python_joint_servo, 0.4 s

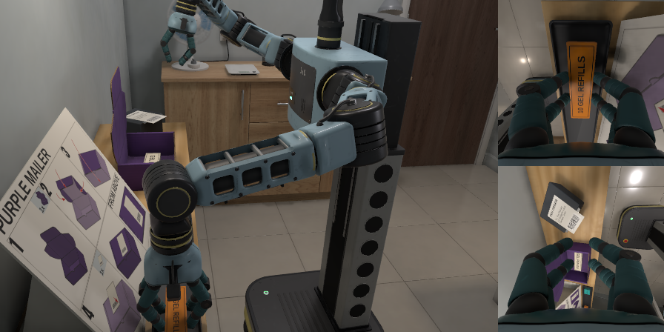R joints 105 65 -68 112 102 -108 -128, 432 -262 262, 24 6 -97, -97 4 -24, 22, tips 19 -19 131, 19 19 131, -19 19 131, -19 -19 131. L joints 110 69 -123 65 -78 81 -10, 485 549 32, 0 0 -100, 100 -4 0, 28, tips 19 22 131, 19 -22 131, -19 -22 131, -19 22 131. Torso joints 603. Base. Camera 496 1067 535, -20 -88 -43, -98 21 4
right.servo_j([1.838, 1.131, -1.194, 1.960, 1.776, -1.885, -2.226])
right.gripper.move(0.022)
right.move_thumb(0.019, -0.019, 0.131)
right.move_index(0.019, 0.019, 0.131)
right.move_middle(-0.019, 0.019, 0.131)
right.move_ring(-0.019, -0.019, 0.131)
left.servo_j([1.925, 1.205, -2.145, 1.135, -1.354, 1.408, -0.168])
left.gripper.move(0.028)
left.move_thumb(0.019, 0.022, 0.131)
left.move_index(0.019, -0.022, 0.131)
left.move_middle(-0.019, -0.022, 0.131)
left.move_ring(-0.019, 0.022, 0.131)
torso.move(0.603)
base.move(0.000, 0.000, 0.000)

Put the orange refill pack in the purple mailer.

right.servo_j([1.837, 1.133, -1.194, 1.962, 1.776, -1.884, -2.227])
right.gripper.move(0.021)
left.servo_j([2.041, 1.216, -2.101, 1.454, -1.403, 1.508, 0.141])
left.gripper.move(0.013)
left.move_thumb(0.019, 0.009, 0.127)
left.move_index(0.019, -0.002, 0.124)
left.move_middle(-0.019, -0.003, 0.124)
left.move_ring(-0.019, 0.003, 0.124)
